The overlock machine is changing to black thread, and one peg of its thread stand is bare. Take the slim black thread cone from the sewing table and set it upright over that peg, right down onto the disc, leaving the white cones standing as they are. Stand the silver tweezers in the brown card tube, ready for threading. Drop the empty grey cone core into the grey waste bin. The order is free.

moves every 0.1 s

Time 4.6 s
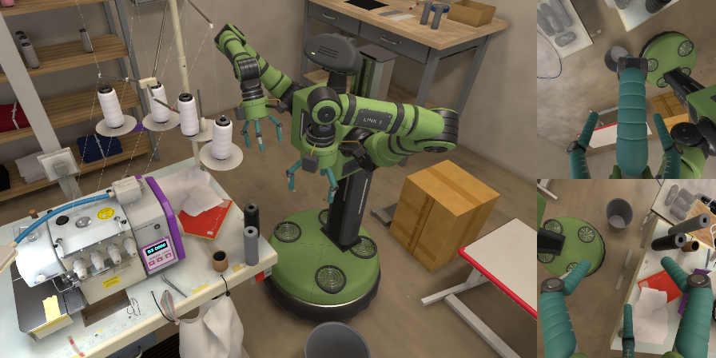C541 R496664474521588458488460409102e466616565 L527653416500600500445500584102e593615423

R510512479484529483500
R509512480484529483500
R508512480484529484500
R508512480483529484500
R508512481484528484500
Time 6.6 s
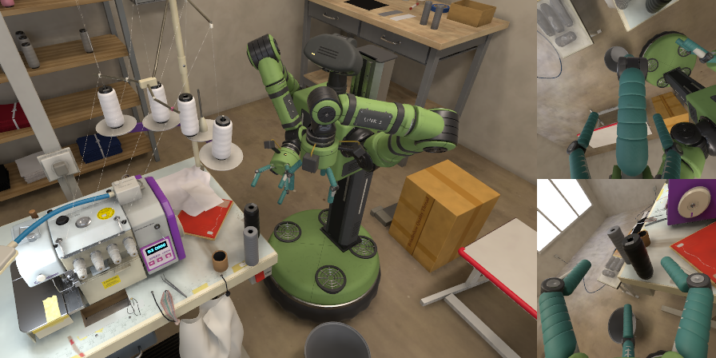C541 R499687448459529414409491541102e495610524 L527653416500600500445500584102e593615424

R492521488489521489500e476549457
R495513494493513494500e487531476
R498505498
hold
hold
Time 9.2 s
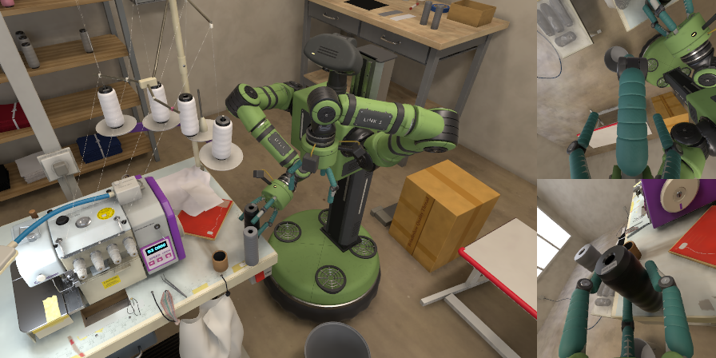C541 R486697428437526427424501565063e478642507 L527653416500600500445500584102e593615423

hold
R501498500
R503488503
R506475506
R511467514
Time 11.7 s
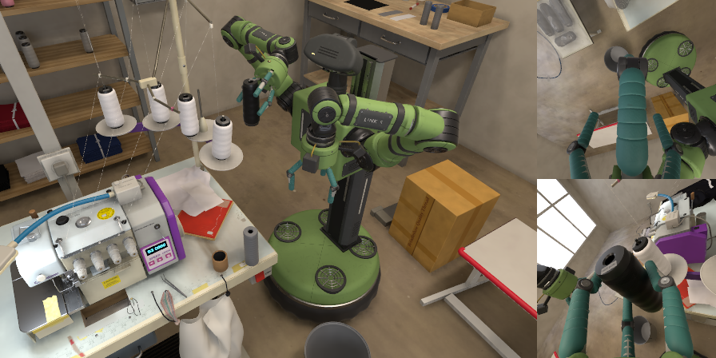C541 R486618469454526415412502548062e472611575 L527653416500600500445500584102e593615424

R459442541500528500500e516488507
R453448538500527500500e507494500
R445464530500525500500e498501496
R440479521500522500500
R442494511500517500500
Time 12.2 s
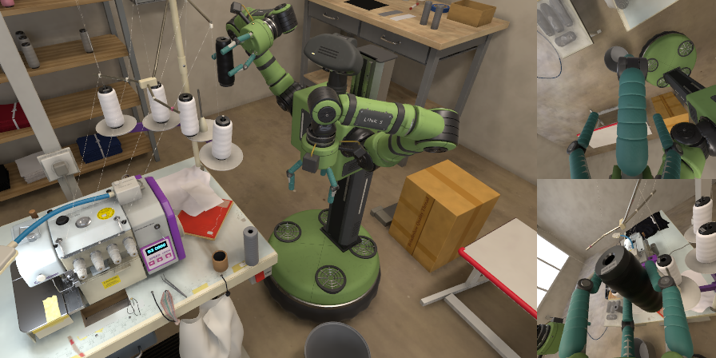C541 R469599484428526435433502575062e475609576 L527653416500600500445500584102e593615423

R450502504500513500500
R462505498
R473506495500504500500
R484503495
R492502497
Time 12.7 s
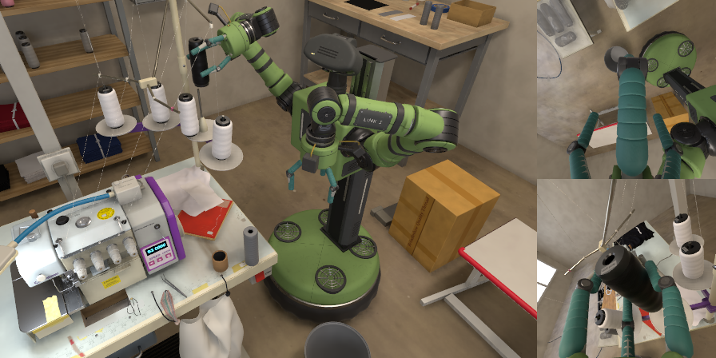C541 R450600484420526447445502584062e471612574 L527653416500600500445500584102e593615424

hold
hold
hold
R501507500
R501514500
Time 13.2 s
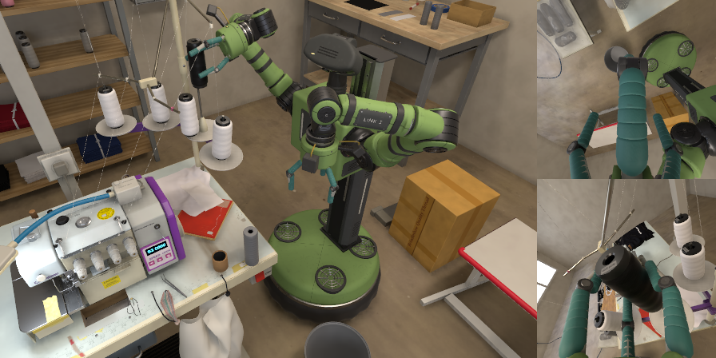C541 R450601484420526447445502584062e471613574 L527653416500600500445500584102e593615424

R502519501
R502521502
R502525502
R501530501
R501535500e493508504
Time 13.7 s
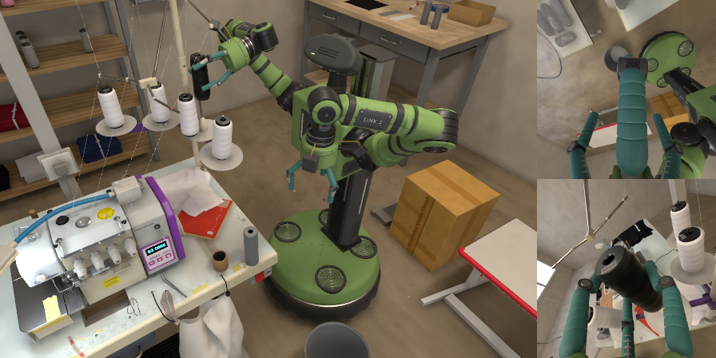C541 R450612485419526447445502584062e468616576 L527653416500600500445500584102e593615424

R500538500e493508503
R499536499e493508502
R498531499
R497525498
R496521498
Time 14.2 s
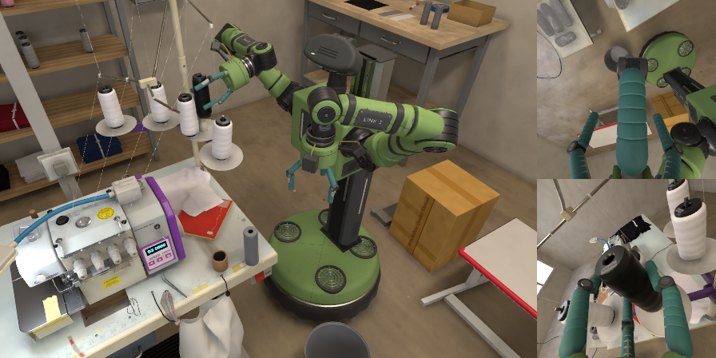C541 R450625484420526447445502584062e465619577 L527653416500600500445500584102e593615424

R495517497
R495513497
R497508498
hold
hold
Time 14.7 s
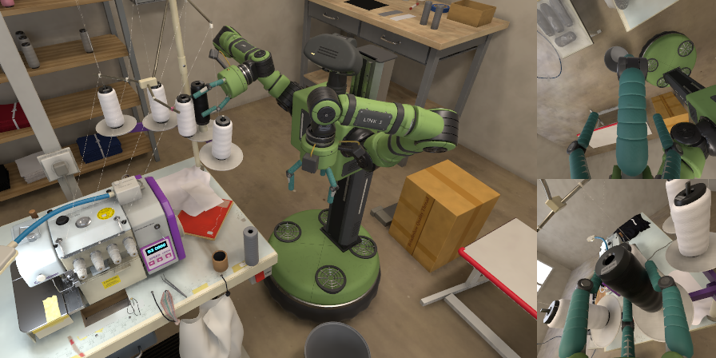C541 R448630483420526447445502584062e463621576 L527653416500600500445500584102e593615424

hold
hold
R500502500
R500504500
R500506500
R499506500
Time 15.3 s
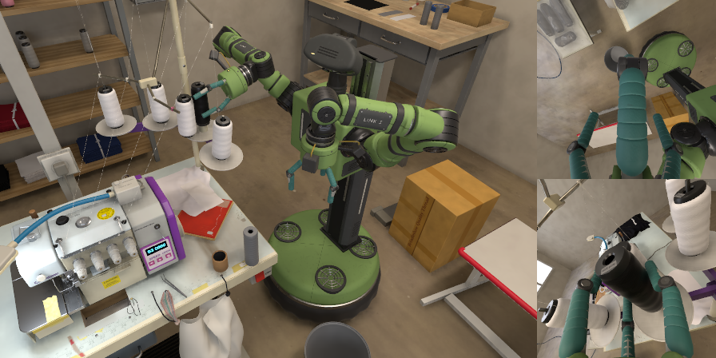C541 R448631483420526447445502584062e462621576 L527653416500600500445500584102e593615424

R499506500
R500506500
R500507500
R500507500
R500507500
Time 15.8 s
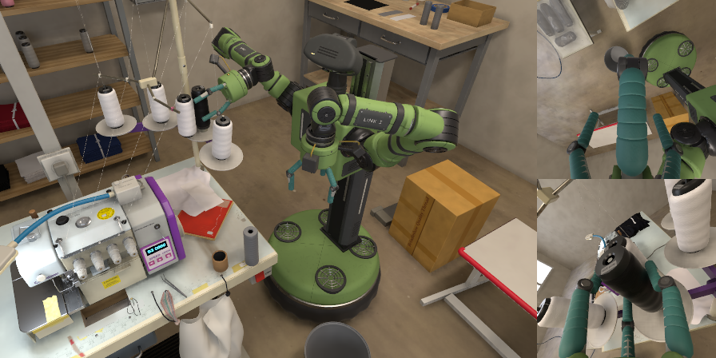C541 R448634483420526447445502584062e462622576 L527653416500600500445500584102e593615424

R500506500
R501506500
R501506500
R501506500
R500506500
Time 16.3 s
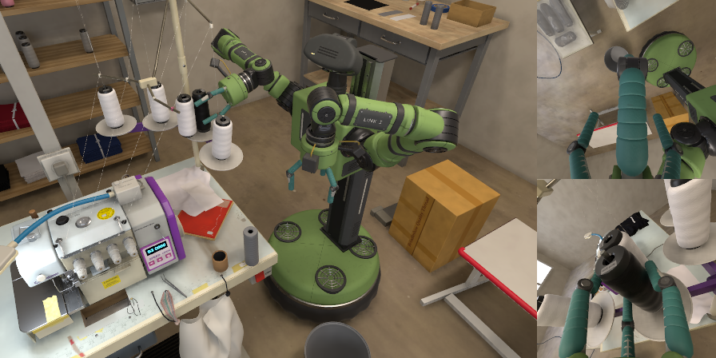C541 R448637483420526447445502584062e461623575 L527653416500600500445500584102e593615424

R500507500
R500507501
R500500500500500500500
hold
hold
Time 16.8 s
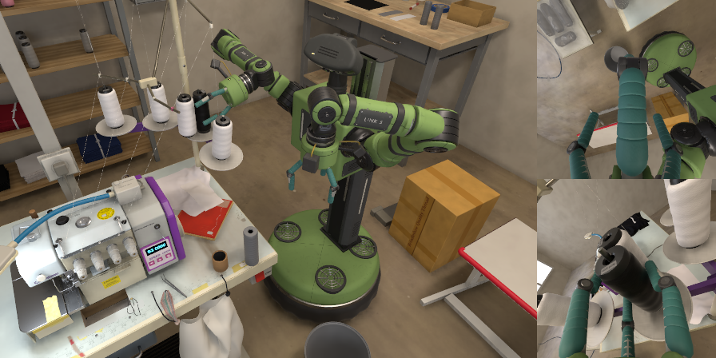C541 R448637483419526447445502584062e461623575 L527653416500600500445500584102e593615423

hold
hold
hold
R499500500500500500514
hold
hold
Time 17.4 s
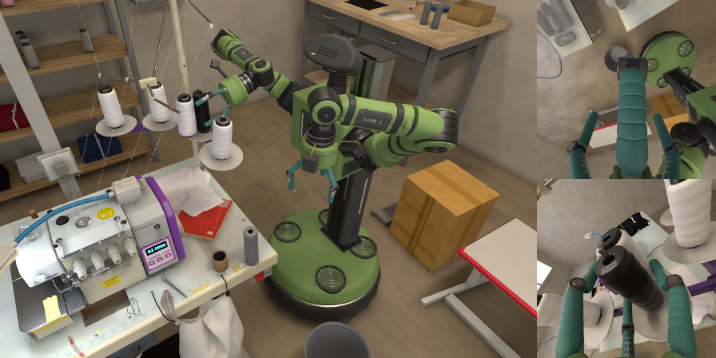C541 R448637483419526447445502584077e461623575 L527653416500600500445500584102e593615424

R500500500
R500500500500500500516
hold
hold
hold
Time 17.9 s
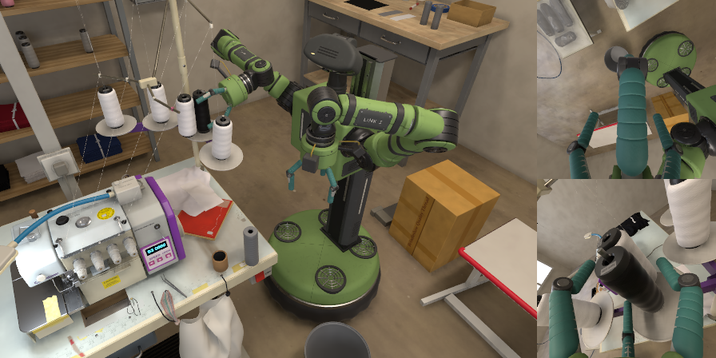C541 R448637483419526447445502584092e461623575 L527653416500600500445500584102e593615424

R501500500
R509497506
R520492514
R530485523
R535480529
R533478530
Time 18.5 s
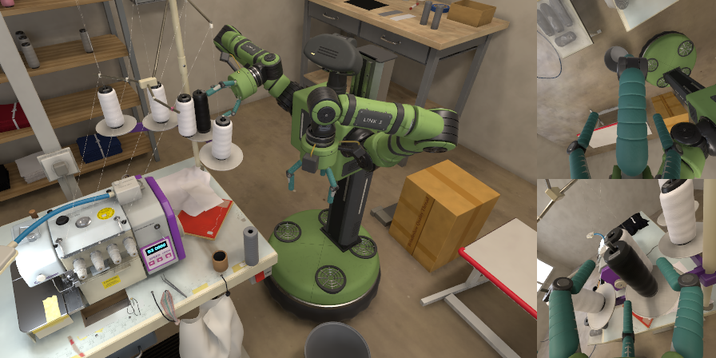C541 R457633490419525446445502584092e464620579 L527653416500600500445500584102e593615424

R528478528
R518484520
R509491511
hold
hold
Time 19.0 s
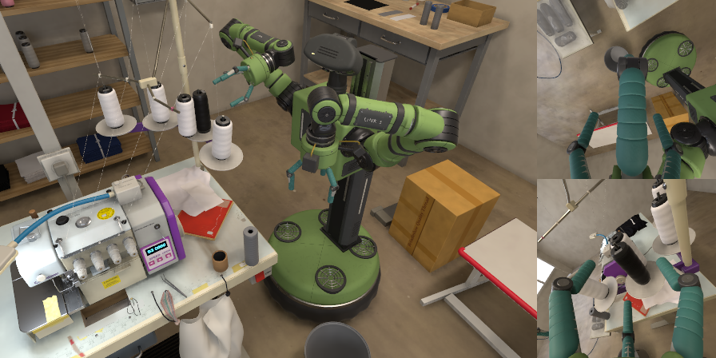C541 R464627498419526446445502584092e468618584 L527653416500600500445500584102e593615424

hold
hold
hold
L501499498
L503499496500499502500
L506498494500498503500
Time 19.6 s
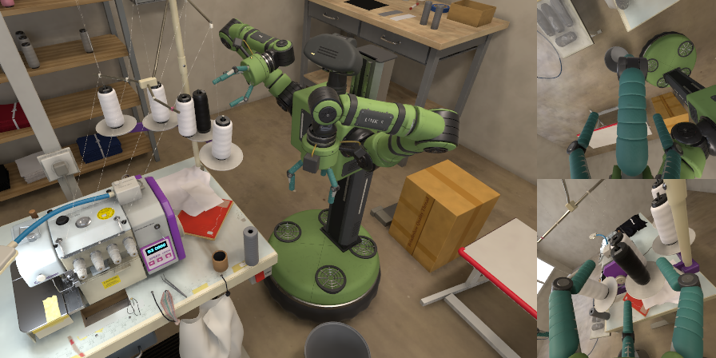C541 R464627498419526447445502584092e468617583 L527652416499600500445499583102e594615423

L508497491500497504500e513503501
L511496489500496505500e515503502
L512495486500496506500e519505503
L515495485500495507500e522508501
L517496483500495508500e524511501
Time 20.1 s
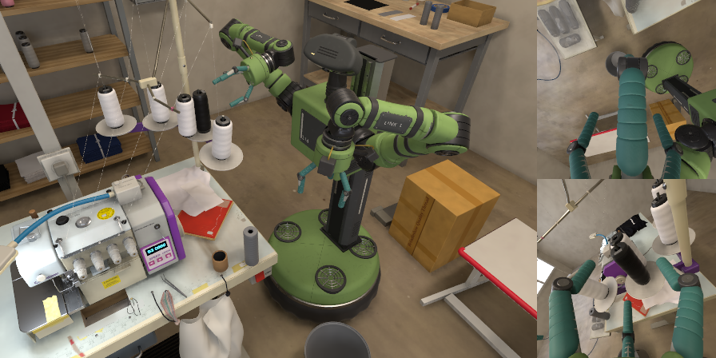C541 R464627498419526447445502584092e468618583 L532650410490600500440494580102e601618424

L519496482501494509500e526513500
L520497481501494510500e528516500
L520498479501494511500e529519500
L520501479501495512500e529522499
L520503479502496513500e528525498
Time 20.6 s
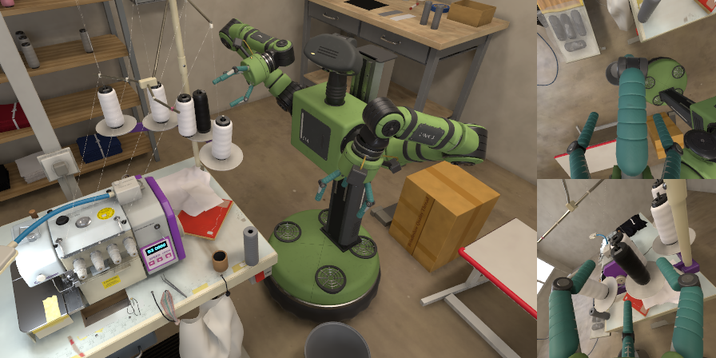C541 R464627498419526447445502584092e468618584 L541650402474597500435482574102e613625423

L518505480503496513500e527528498
L516508481503497514500e524531496
L512510482503498514500e521535494
L508512483503500514500e517536492
L503513484503501514500e512536491
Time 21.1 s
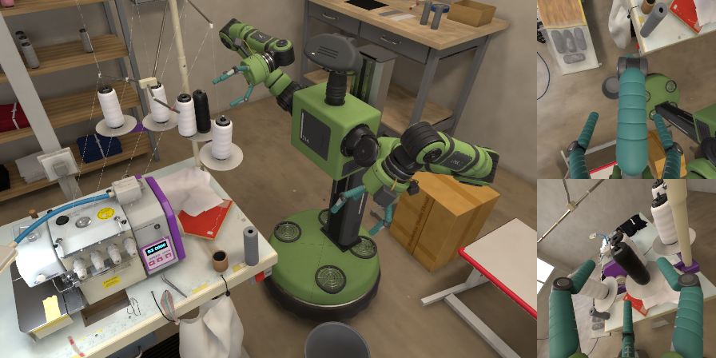C541 R464627498419526447445502584092e468617584 L547654393454589504439465571102e623639421

L497514487503503514500
L491514489503504514500
L484513492502506513500e496536485
L478512495502507513500e491534484
L472511499501508512500e486533482
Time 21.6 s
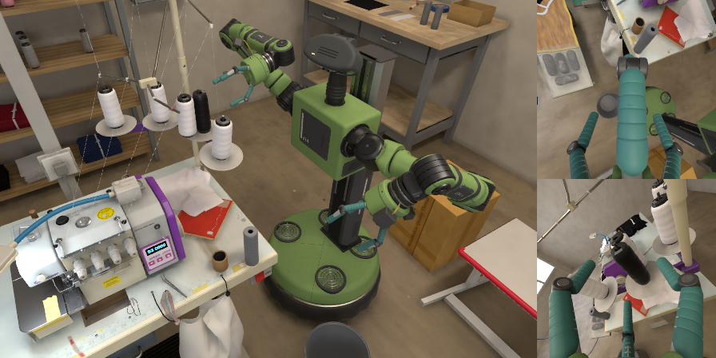C541 R464627497419526447445502584092e468618584 L541659389437577512453451573102e624655416

L467509502501509510500e480529481
L462507506500511509500e474524480
L458506510500512506500e468520480
Re499499500 L456505514500512505500e466513481
Re499500500 L454503518499512502500e463506482
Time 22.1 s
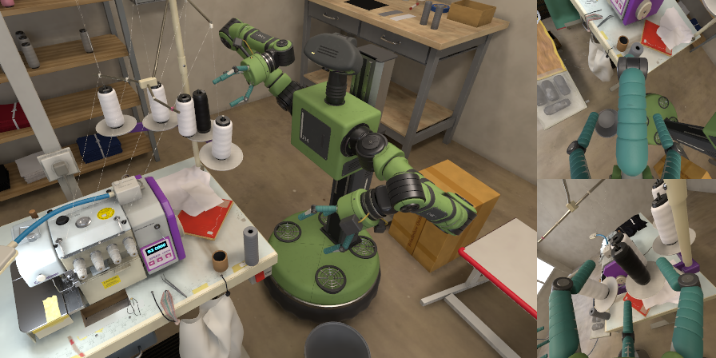C541 R464627497419526447445502584092e468617583 L524662393432570523472446579102e612666407

L454501521498512500500e461499485
L454500524496512498500e459493486
L457500525495510495500e458488488
L460502525494509492500e459483491
L465505525494507489500e460478494
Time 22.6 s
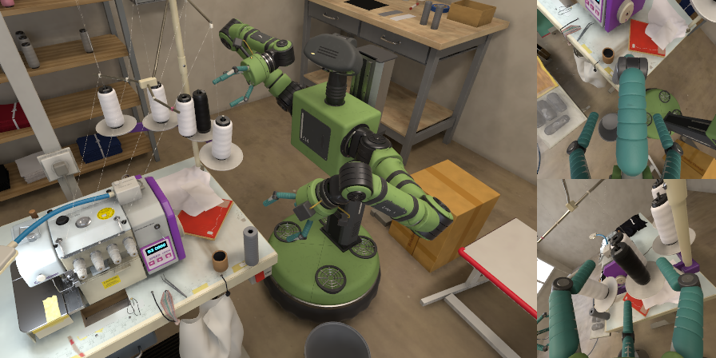C541 R464627497419526447445502584092e468618583 L507663402440574529482451585102e595663401

L471509522494505486500e462475497
L478512518494502483500e466474500
L484514513494499481500e467474502
L490516508494496480500e471475504
L495516504493494479500e475475506
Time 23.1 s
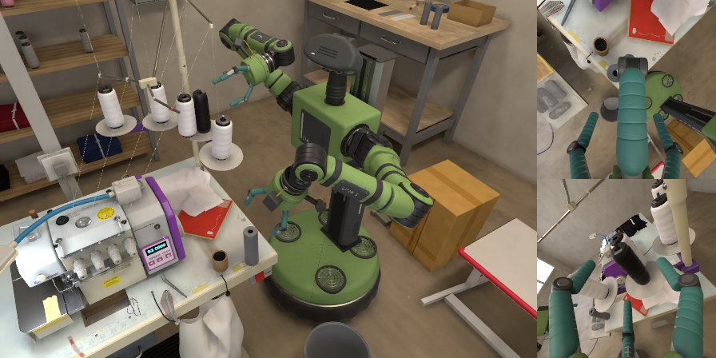C541 R464627498419526447445502584092e468617583 L497669410464591523472466590102e580652401

L499515501493492480500e478476507
L501512499493491481500e480477508
L503509497493491483500e482480508
L505507495492492485500e485482508
L506505494492492487500e487485507
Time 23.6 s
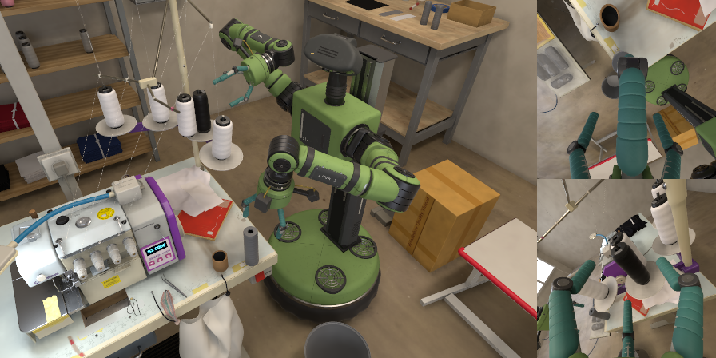C541 R464627497419526447445502584092e468618583 L498673409487599509454486588102e571643404

L505503494493493489500e490486507
L505501495494494491500e491487506
L504500496495495493500e493489506
L504500497496496495500e495492504
L503500498498497496500
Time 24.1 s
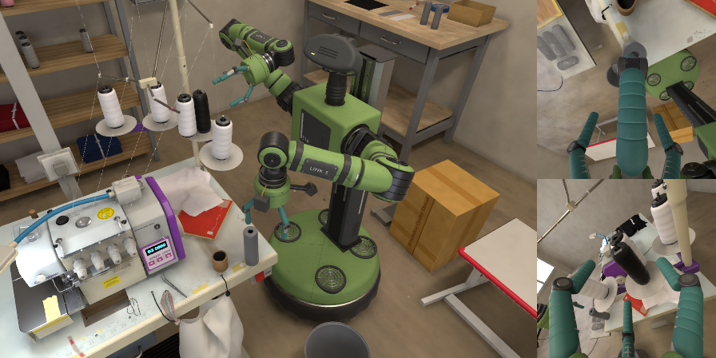C541 R464627498419526447445502584092e468618583 L500674407499600501446499584102e568637407

hold
hold
hold
L485503502
L470506504499500500485
L461515506
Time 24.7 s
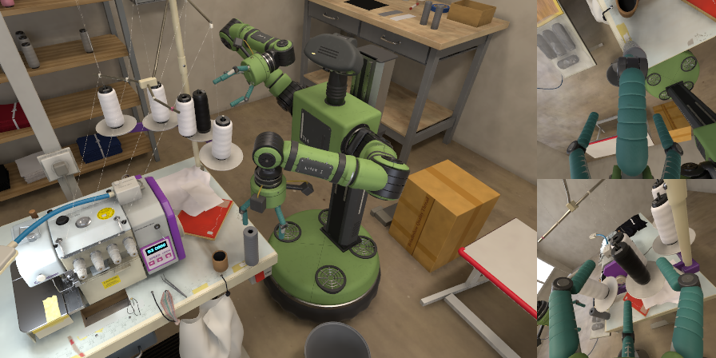C541 R465627497419526447445502584092e468618583 L497674407500600500445500584102e563637408

L463524506499500500474
L475534504
L487538501500500501500
L496535500e502512494
L500528499
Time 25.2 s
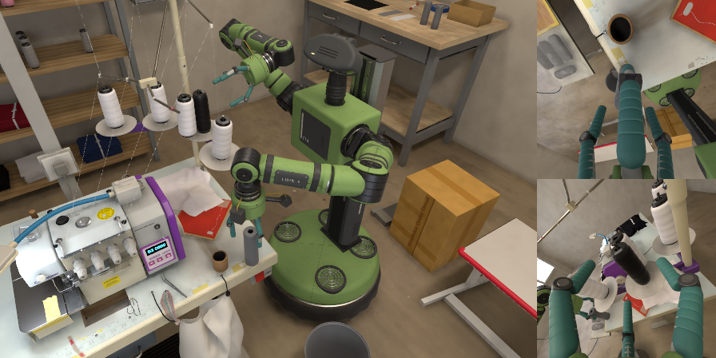C541 R464627497419526447445502584092e468617583 L486686409501600500445501584076e555641408

L500517500
hold
L500502500
L500500500500500500480
hold
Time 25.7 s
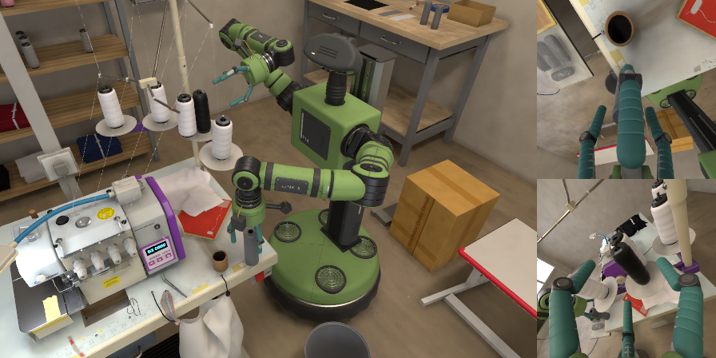C541 R464627498419526447445502584092e468617583 L486692409500600500445500584075e556643408

hold
hold
L500500500500500500475
hold
hold
